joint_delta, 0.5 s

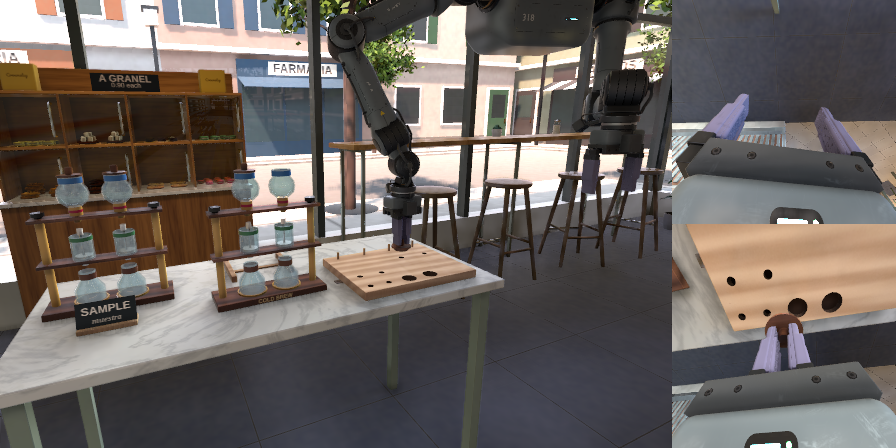R joints -14 70 -56 99 -20 -28 75, 123 -429 864, 0 -1 -100, -23 97 -1, 16. L joints 9 -7 -39 89 -2 -101 41, 389 -50 1032, 0 0 -100, 0 100 0, 94. Torso joints 689. Base. Camera 1110 -818 1181, -95 20 -25, 21 98 -2

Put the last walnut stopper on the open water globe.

R469699521570507628571493 B500500500
